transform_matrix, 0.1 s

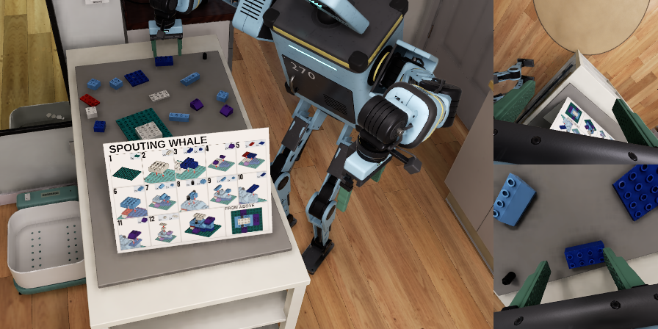R 233 -535 71, -1 0 -100, 75 -67 -1, 75. L 583 395 380, 0 0 -100, 100 -10 0, 110. Base. Camera 1365 647 1296, -55 -39 -74, -63 78 6
right matrix: 0.666 0.746 -0.013 0.233 0.746 -0.666 0.004 -0.535 -0.006 -0.012 -1.000 0.071; gripper: 0.075
left matrix: 0.097 0.995 0.000 0.583 0.995 -0.097 -0.002 0.395 -0.002 0.000 -1.000 0.380; gripper: 0.110
base: 0.000 0.000 0.000

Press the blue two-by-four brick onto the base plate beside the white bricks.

right matrix: 0.680 0.733 -0.019 0.229 0.733 -0.680 0.001 -0.539 -0.013 -0.015 -1.000 0.066
left matrix: 0.097 0.995 -0.001 0.583 0.995 -0.097 -0.001 0.396 -0.001 -0.001 -1.000 0.380
